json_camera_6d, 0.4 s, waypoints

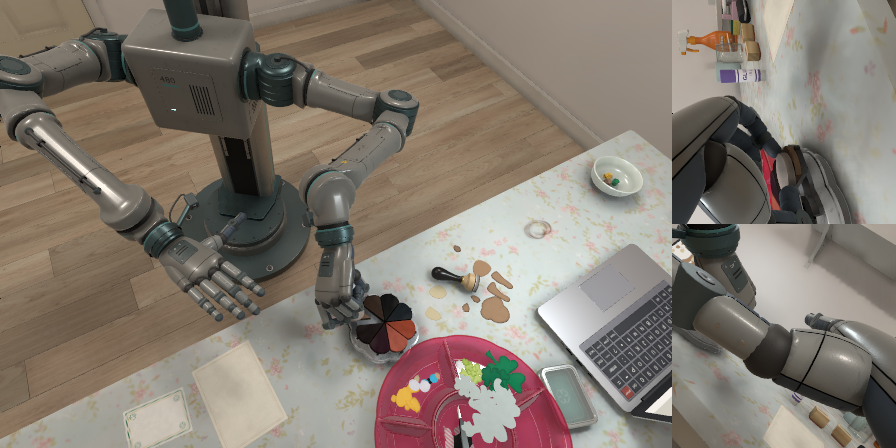R -169 122 655, 47 75 47, 65 7 -76, 93, tips 122 8 34, 27 140 92, 4 136 110, -17 141 93, -38 121 81. L 36 157 679, 58 68 45, 48 -73 49, 12, tips 17 -25 104, 17 -70 105, 6 -34 81, -8 -30 73, -18 -31 65. Camera 694, 6 -53 -85
{"right": {"position": [-0.169, 0.122, 0.655], "rotation": [0.597, -0.659, 0.457, 0.651, 0.065, -0.756], "gripper": 0.093, "thumb": [0.122, 0.008, 0.034], "index": [0.027, 0.140, 0.092], "middle": [0.004, 0.136, 0.110], "ring": [-0.017, 0.141, 0.093], "little": [-0.038, 0.121, 0.081]}, "left": {"position": [0.036, 0.157, 0.679], "rotation": [-0.661, 0.070, 0.747, 0.478, -0.728, 0.491], "gripper": 0.012, "thumb": [0.017, -0.025, 0.104], "index": [0.017, -0.070, 0.105], "middle": [0.006, -0.034, 0.081], "ring": [-0.008, -0.030, 0.073], "little": [-0.018, -0.031, 0.065]}}

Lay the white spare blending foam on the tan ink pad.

{"right": {"position": [-0.169, 0.123, 0.655], "rotation": [0.598, -0.658, 0.457, 0.654, 0.071, -0.753], "gripper": 0.093, "thumb": [0.122, 0.008, 0.034], "index": [0.027, 0.140, 0.093], "middle": [0.004, 0.135, 0.111], "ring": [-0.017, 0.141, 0.093], "little": [-0.038, 0.120, 0.082]}, "left": {"position": [0.036, 0.157, 0.679], "rotation": [-0.660, 0.070, 0.748, 0.478, -0.728, 0.491], "gripper": 0.023, "thumb": [0.016, -0.018, 0.106], "index": [0.016, -0.079, 0.105], "middle": [0.006, -0.035, 0.084], "ring": [-0.008, -0.031, 0.075], "little": [-0.018, -0.032, 0.068]}}
